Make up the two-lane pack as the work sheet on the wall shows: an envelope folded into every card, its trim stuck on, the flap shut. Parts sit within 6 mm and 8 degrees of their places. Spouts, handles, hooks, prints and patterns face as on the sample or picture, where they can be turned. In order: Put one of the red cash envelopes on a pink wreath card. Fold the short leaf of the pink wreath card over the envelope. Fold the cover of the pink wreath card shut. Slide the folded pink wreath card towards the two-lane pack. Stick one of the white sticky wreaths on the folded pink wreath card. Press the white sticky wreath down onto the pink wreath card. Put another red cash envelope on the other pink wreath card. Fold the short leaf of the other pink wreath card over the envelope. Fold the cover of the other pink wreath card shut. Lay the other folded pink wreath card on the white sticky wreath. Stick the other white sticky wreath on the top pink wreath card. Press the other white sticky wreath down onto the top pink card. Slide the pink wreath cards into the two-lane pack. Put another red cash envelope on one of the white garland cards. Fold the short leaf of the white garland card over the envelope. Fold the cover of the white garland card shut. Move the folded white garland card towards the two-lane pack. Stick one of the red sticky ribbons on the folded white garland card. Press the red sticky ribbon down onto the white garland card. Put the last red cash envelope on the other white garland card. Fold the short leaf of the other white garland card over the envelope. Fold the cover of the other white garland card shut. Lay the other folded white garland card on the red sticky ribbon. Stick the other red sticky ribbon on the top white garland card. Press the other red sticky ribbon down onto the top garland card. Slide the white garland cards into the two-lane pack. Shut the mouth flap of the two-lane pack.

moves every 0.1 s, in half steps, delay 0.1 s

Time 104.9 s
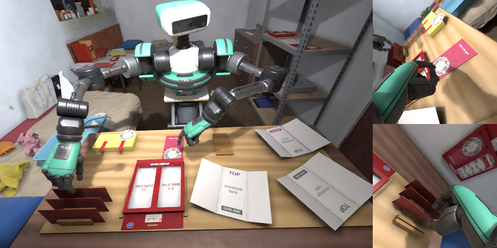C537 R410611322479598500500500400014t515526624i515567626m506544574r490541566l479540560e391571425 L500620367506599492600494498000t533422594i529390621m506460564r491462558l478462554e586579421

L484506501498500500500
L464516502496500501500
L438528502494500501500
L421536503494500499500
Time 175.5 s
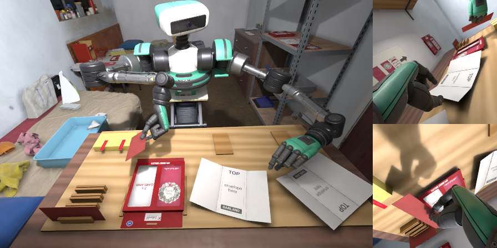C537 R457608369426542447554584491000t515542624i516552625m507545563r489542556l478542551e402564419 L562615335448582475575558533016t515475625i515431625m507457574r490460566l478461559e600588435

R559516576521442541500
R556516574521444541500e556468483
R554518570520446539500e559456487
R549522563518452534500e559462488
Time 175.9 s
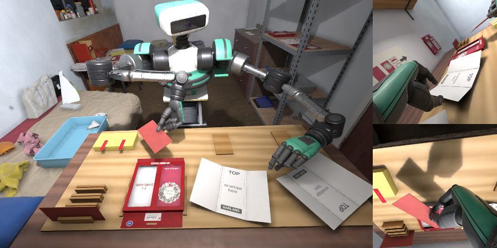C537 R469611382441531425526595520000t515542624i516552625m507545563r489542556l478542551e412558415 L562615335448582475575558533016t515475625i515431625m507457574r490460566l478461559e600588435

R541534556517460528500e555474489
R536538545511470520500e549484490
R530538536509476517500e547498490
R523530527506484511500
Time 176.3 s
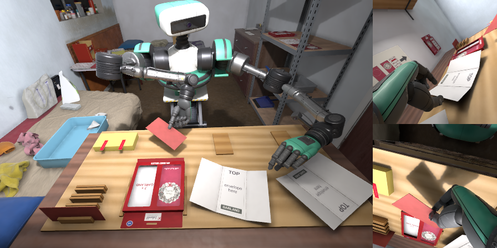C537 R477618392455529416504595531000t515542624i516552625m507545563r489542556l478542551e423555413 L562615335448582475575558533016t515475625i515431625m507457574r490460566l478461559e600588435

R513522520505490507500
R506510511503494504500
hold
hold
